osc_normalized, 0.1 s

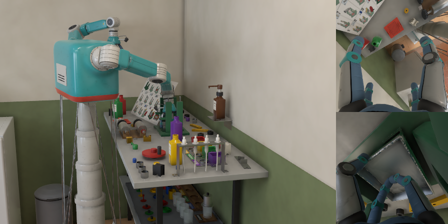R 498 -51 38, 2 -18 -98, 99 -10 3, 114, tips 0 -62 122, 2 0 120, 0 66 123, -4 0 122. L 303 349 422, 0 0 -100, 0 -100 0, 126, tips 0 73 123, 73 0 123, 0 -73 123, -73 0 123. Base. Camera -707 -2252 646, 46 86 -21, 88 -47 0

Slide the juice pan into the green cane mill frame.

[-0.001, -0.004, -0.004, 0.000, 0.000, 0.000, -0.58, 0.000, 0.000, 0.000, 0.000, 0.000, 0.000, 0.000, 0.000, 0.000, 0.000, 0.000, 0.000, 0.000, 0.000, 0.000, 0.000, 0.000, 0.000, -1.00, 0.000, 0.000, 0.000, 0.000, 0.000, 0.000, 0.000, 0.000, 0.000, 0.000, 0.000, 0.000, 0.000, 0.000, 0.000]
